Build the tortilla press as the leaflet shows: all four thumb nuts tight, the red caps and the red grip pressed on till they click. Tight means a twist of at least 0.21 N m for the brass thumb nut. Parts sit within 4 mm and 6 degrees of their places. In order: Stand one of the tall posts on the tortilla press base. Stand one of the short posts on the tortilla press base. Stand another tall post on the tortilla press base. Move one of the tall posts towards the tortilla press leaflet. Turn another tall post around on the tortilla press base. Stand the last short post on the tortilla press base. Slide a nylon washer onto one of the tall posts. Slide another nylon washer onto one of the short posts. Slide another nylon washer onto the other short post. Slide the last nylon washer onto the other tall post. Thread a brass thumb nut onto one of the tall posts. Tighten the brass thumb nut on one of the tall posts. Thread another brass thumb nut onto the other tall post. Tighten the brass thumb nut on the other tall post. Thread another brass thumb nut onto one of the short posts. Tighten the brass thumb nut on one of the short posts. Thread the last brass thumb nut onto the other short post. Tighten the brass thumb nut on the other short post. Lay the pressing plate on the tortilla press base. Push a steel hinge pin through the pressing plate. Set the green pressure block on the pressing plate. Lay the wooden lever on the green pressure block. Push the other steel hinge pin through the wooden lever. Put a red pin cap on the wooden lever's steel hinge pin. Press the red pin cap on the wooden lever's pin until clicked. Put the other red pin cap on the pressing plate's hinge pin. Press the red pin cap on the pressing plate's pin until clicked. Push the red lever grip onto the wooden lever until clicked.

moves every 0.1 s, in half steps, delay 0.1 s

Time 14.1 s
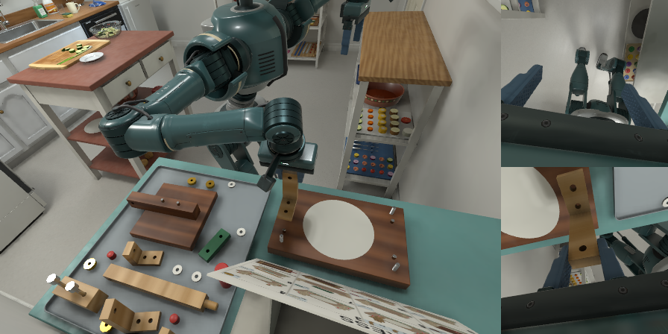C545 R512615351510595529405500532035e433571348 L574585465500600499445500416110e596544535

R500512500501500498500
R500512500
R500512500
R500510500498500499500
R500510500
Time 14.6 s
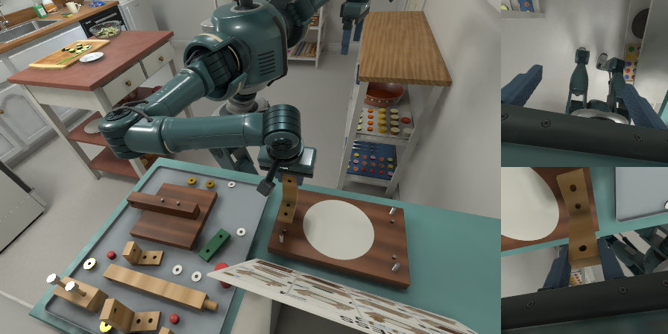C545 R512618351510595529405500532035e432571349 L574585465500600499445500416110e596544535

R500510500
R500510500
R500512500
R500512500
R500510500
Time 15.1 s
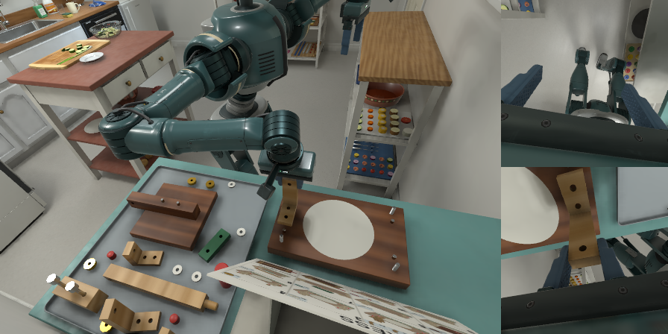C545 R512621351511595529405501532035e432572349 L574585465500600499445500416110e596544535

R500510500
R500510500
R500512500
R500512500
R500510500
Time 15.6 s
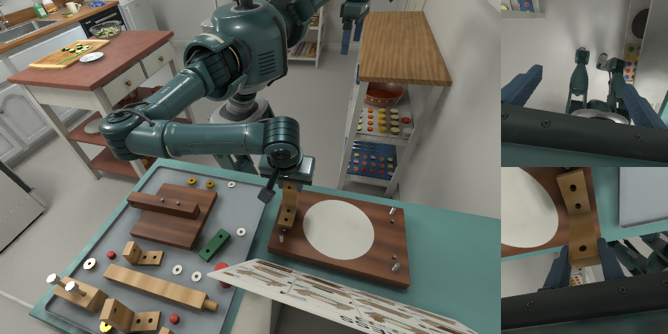C545 R512624351511595529405501532035e432572349 L574585465500600499445500416110e596544535

R500510500
R500510500
R500500500
hold
hold
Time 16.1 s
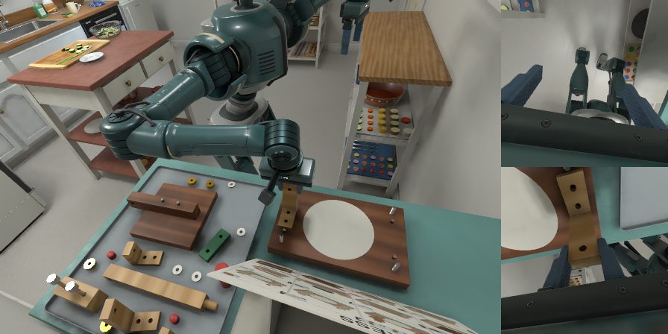C545 R512625351510595529405501532035e432572349 L574585465500600499445500416110e596544535

hold
hold
hold
R500500500500500500510
R500500500500500500508
hold
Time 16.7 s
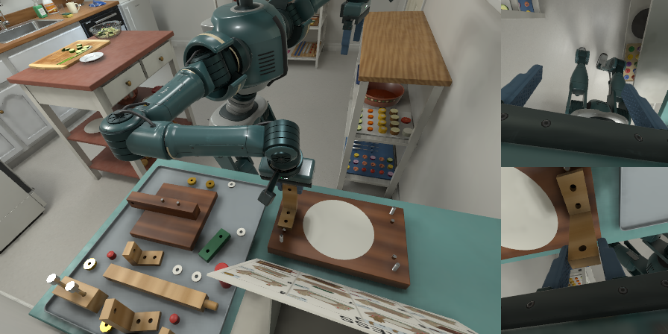C545 R512625351510595529405501532045e432572349 L574585465500600499445500416110e596544535

hold
R499490497
R496466489
R495440479
R494418468499500497500
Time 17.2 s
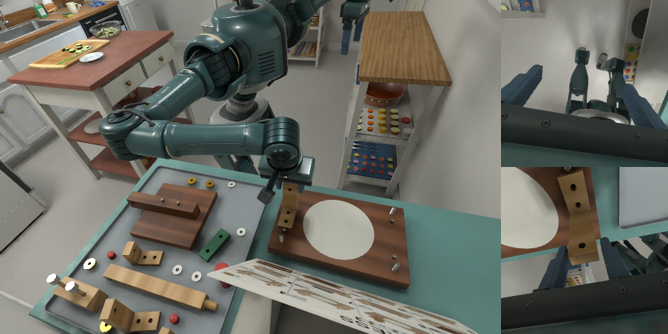C545 R511618348511595529405501532043e432572349 L574585465500600499445500416110e596544535

R493406461497500496500
R492402458496500498500
R491404455496500498497
R490408448495500497497
R484420438493500496500
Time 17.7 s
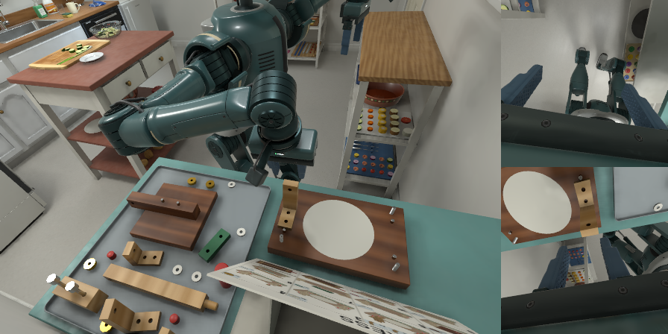C545 R509595338513596526406504532043e436567347 L574585465500600499445500416110e596544535

R475442423490500497500e514476498
R466464410489502499500
R458484404487502498500
R449500404487500500500
R439504407487500503500
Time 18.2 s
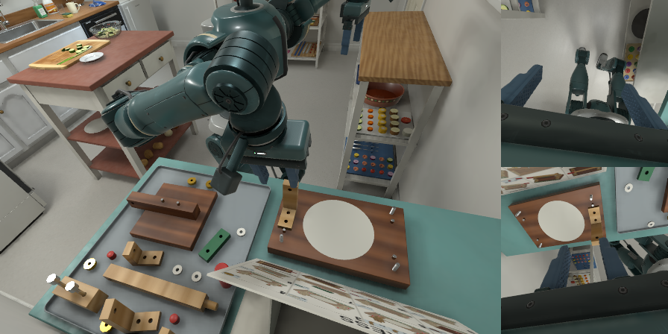C545 R500583315516597518406510532040e439563347 L574585465500600499445500416110e596544535

R432504411487502503496
R425504416487502503500e500490500
R418504422488500505500e501486503
R413502428489500508500e506486501
R409504435488500510500e504488502
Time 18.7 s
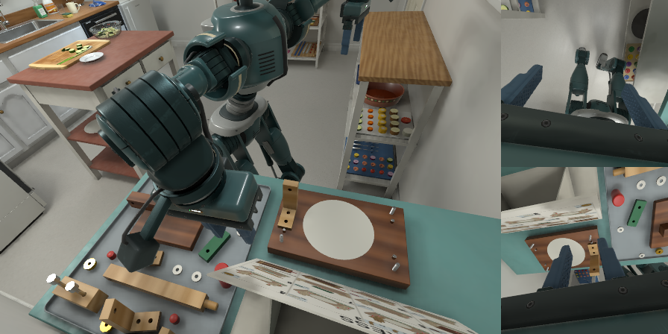C545 R480583292514599509406510532036e441560347 L574585465500600499445500416110e596544535

R406510442488500510500
R408526450491500509497
R419554460493500510500
R432580471496500509500
R445594480496500507500
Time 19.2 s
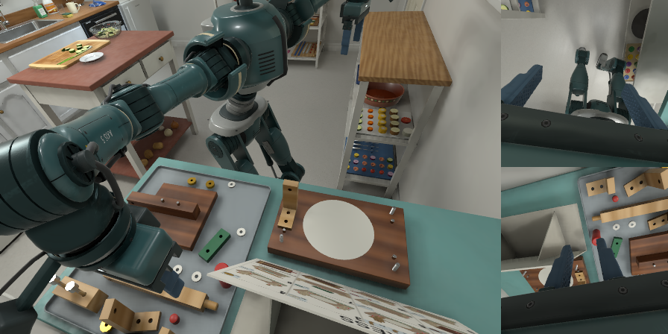C545 R457591279506600503405505531033e438562347 L574585465500600499445500416110e596544535

R457598488497500505500
R462600490497500505500
R462602490
R464602491498500504500
R470592492
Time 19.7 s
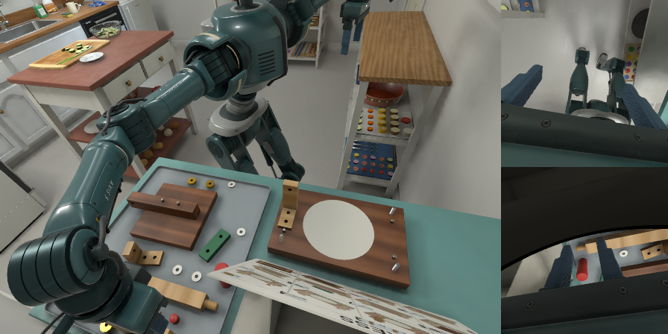C545 R446619276502600501405501531033e431572349 L574585465500600499445500416110e596544535

R480570495499500502500
R490544497
R496518498
hold
R500500500
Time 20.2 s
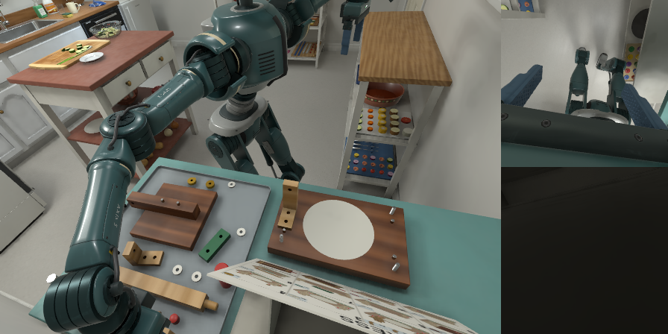C545 R442632275500600501405500531033e431573349 L574585465500600499445500416110e596544535

hold
R501506503
R502520505
R501538507500498500500
R499552506
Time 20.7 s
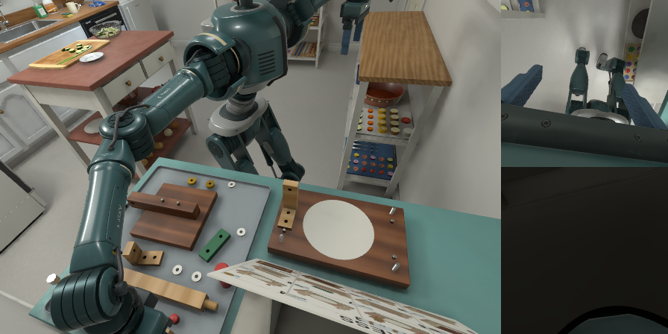C545 R442637276500600500405500530033e430574350 L574585465500600499445500416110e596544535

R500554504
R502540501
R501522498
hold
hold
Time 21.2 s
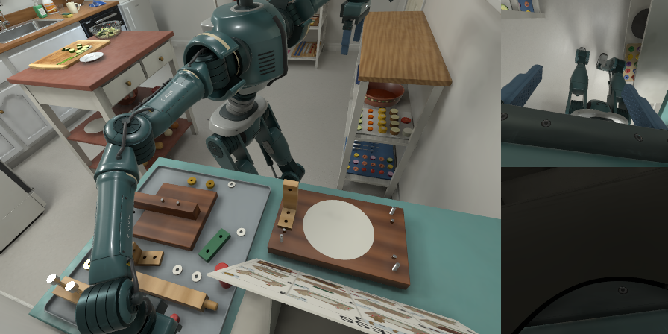C545 R442646276500600501404500530033e431576349 L574585465500600499445500416110e596544535

R500500500499500502467
hold
hold
hold
hold
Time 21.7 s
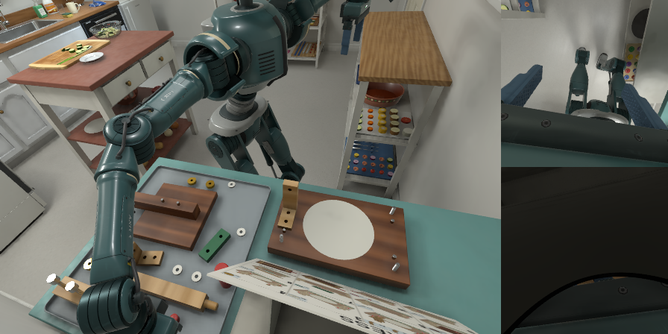C545 R442646276499600500404499530018e431576349 L574585465500600499445500416110e596544535

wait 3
R502476510500502500500
R508450524500504500500
R515436546501510498500
R521434566503514499500e439520543
R525434577503516499500e442528545
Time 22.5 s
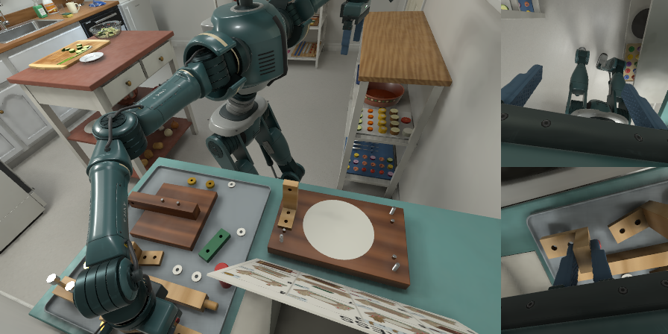C545 R444635284500600500406500535018e419577356 L574585465500600499445500416110e596544535

R525436581502516501500e454528540
R526440582502516501500e462520537
R528442583503518499500e472518529
R528442583503518499500e473504527
R530442584503518499500e474488525
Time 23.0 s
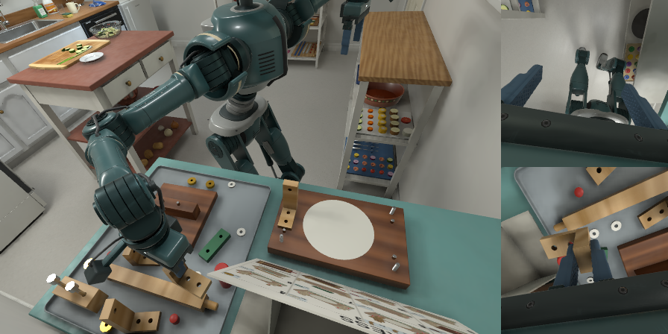C545 R451618305500600499413500550018e409583366 L574585465500600499445500416110e596544535

R535448587504520500500e479478521
R545456585504522500500e484472514
R555468583504526500500e494474504
R564478583504530500500e503488495
R572488580504530497500e515494483
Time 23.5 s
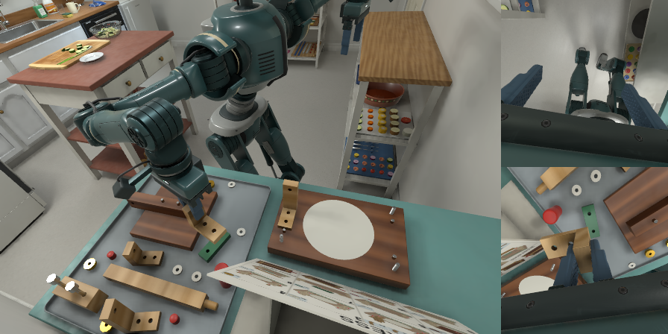C545 R463605328499600499426500568018e406577368 L574585465500600500445500416110e596544535

R577494574504532497500e524494474
R585500568504534500500e537492460
R590502562504534500500
R595500547503536499500
R599500531503536499500
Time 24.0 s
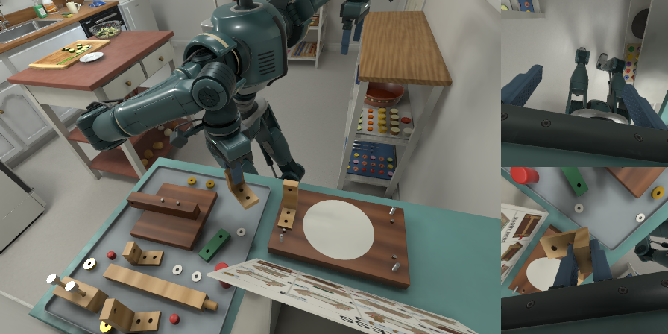C545 R484604346499600499451500587018e417574357 L574585465501600499445500416110e596544535

R604502515503534499500
R604500502502534501500
R605502491500534500500
R604504484499534497500
R602508474501532498500
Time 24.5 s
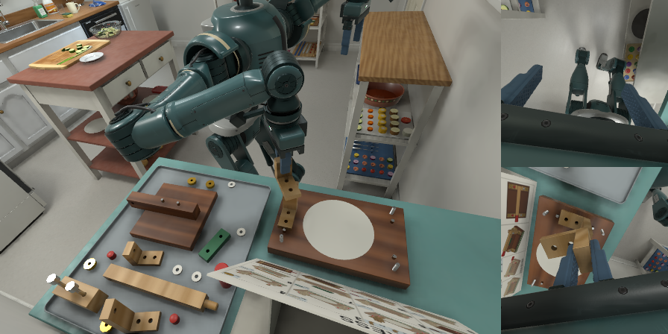C545 R513605348499600500482500598018e444571344 L574585465501600499445500416110e596544535

R597514465500528500500e587490482
R592522458498526499500
R589526450498524499500
R584534443498522499500
R580536441498522499500
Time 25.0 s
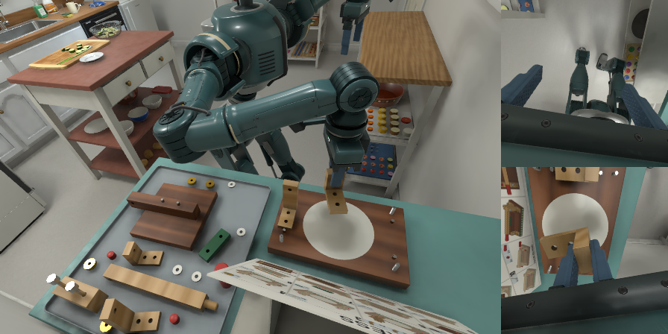C545 R539610338499600501508499600018e468571342 L574585465501600499445500416110e596544535

R578536440499520497500
R579538439499520497500
R577542438498520499500
R571544441498518499500
R553540457496512498500
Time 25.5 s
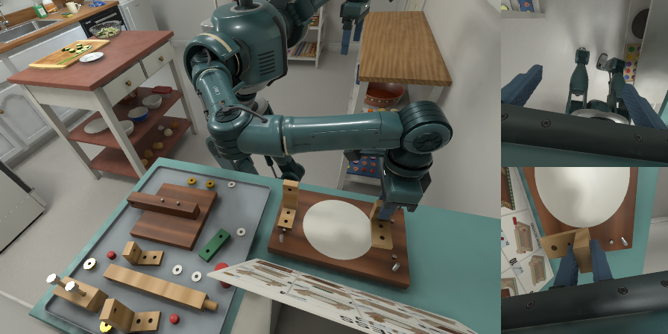C545 R560621322499600501527499596018e493574347 L574585465501600499445500416110e596544535

R531534473496508498500
R512520486
hold
hold
hold
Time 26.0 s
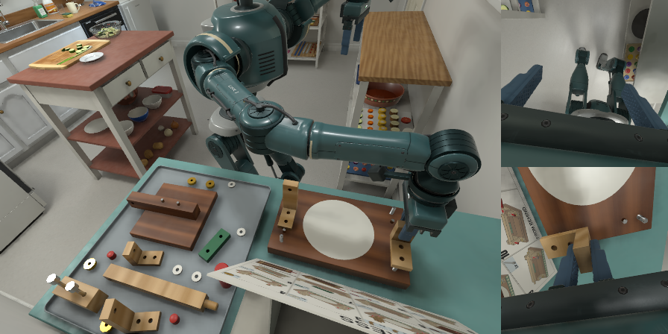C545 R566627318500600500532500595018e498575350 L574585465501600499445500416110e596544535

R500500500
R500504500
R500510500499500502500
R500512500
R502512501
R500512500
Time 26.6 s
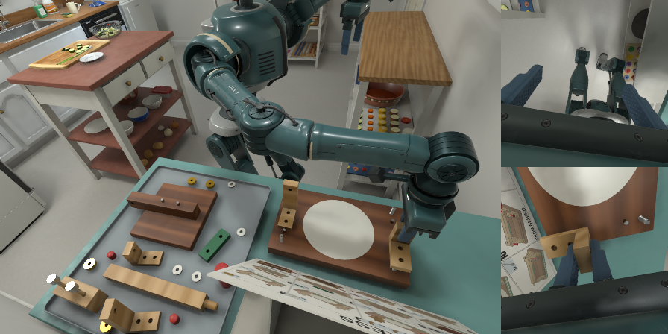C545 R566629318499600499532501595018e499576350 L574585465500600499445500416110e596544535

R498512499
R498510499
R500510500
R500510500
R500512500
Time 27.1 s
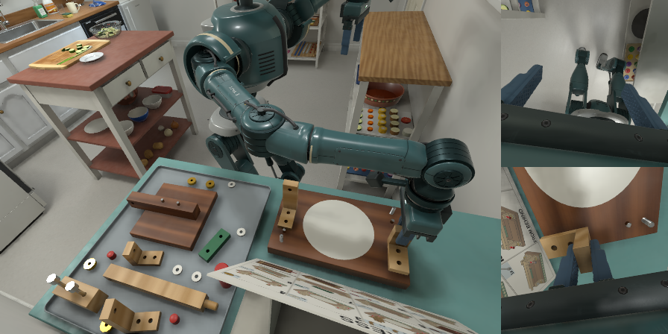C545 R566632318499600499532501595018e499578350 L574585465500600499445500416110e596544535

R500512500
R500510500
R500510500
R500512500
R500512500
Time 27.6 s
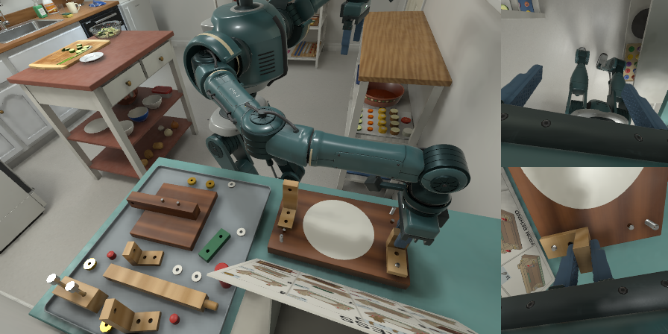C545 R566635318499600499532501595018e499579350 L574585465500600499445500416110e596544535

R500510500
R500510500
R500510500
R500510500
R500500500
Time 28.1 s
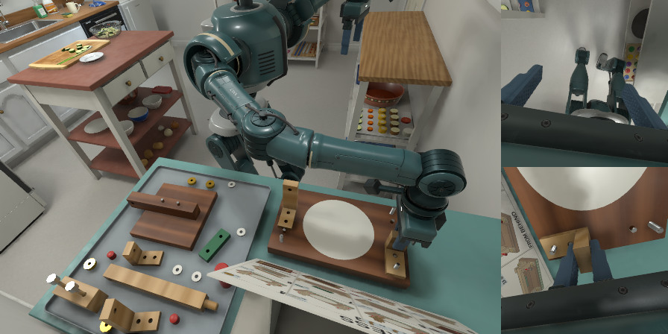C545 R566637318499600499532501595018e499580350 L574585465501600499445500416110e596544535

hold
hold
hold
hold
hold
R500500500500500500510
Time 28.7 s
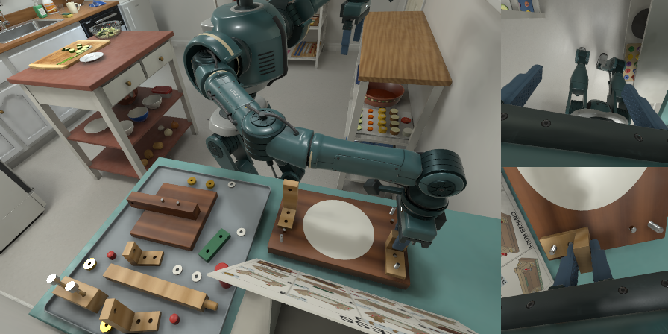C545 R566637318499600499532501595019e499580350 L574585465500600499445500416110e596544535

R500500500500500500507
hold
hold
R497494501
R487474503502498501500
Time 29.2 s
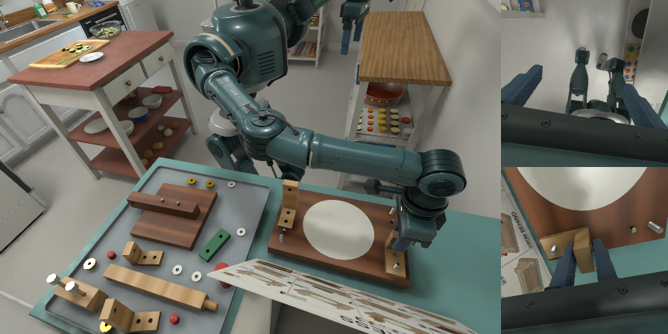C545 R566637318499600499532501595025e498580350 L574585465500600499445500416110e596544535

R469456509501498503500
R438458521500496504500
R411472527502494505504
R398484530504494504500
R396492529504494506506
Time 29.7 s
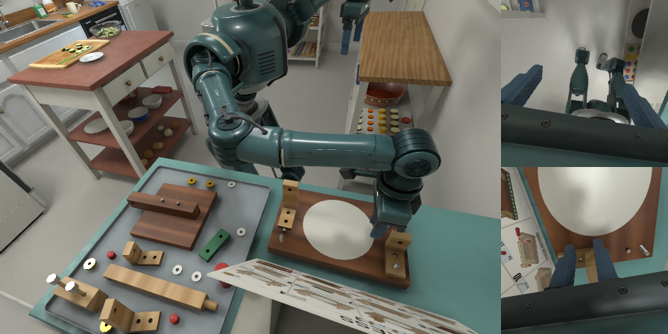C545 R548628323496600500528501596029e478577343 L574585465500600499445500416110e596544535

R396494527504494506500
R395494522504492506500
R393494514504492506500
R393496510503492508503
R393496505503494508500
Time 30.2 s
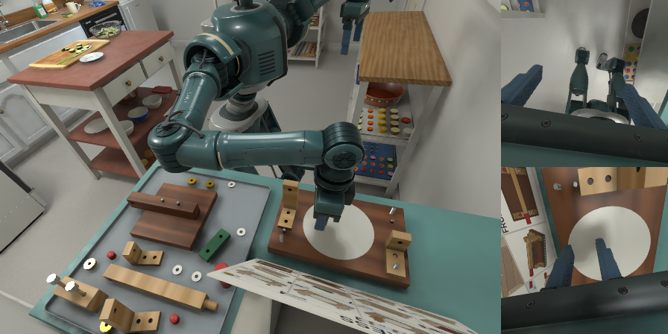C545 R519626328491600501521501598034e451576343 L574585465500600499445500416110e596544535

R393494501503494508500
R394494494504492506500
R393494490504492506504
R393494485503492508500
R396494480501492507500
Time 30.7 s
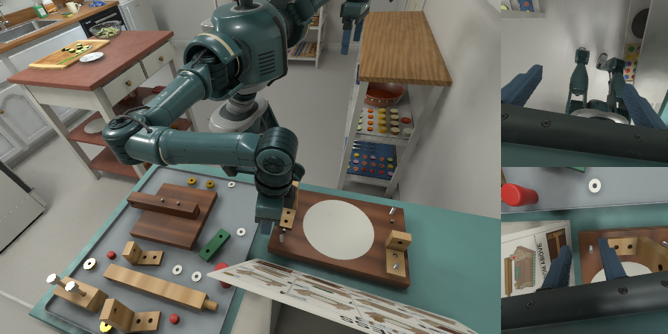C545 R490624325484599502515500599038e428575351 L574585465500600499445500416110e596544535

R399494475501494507500
R400492468501494507504
R400492462501492507500
R402494459501492507500e461500530
R402494454499494506500e470502525
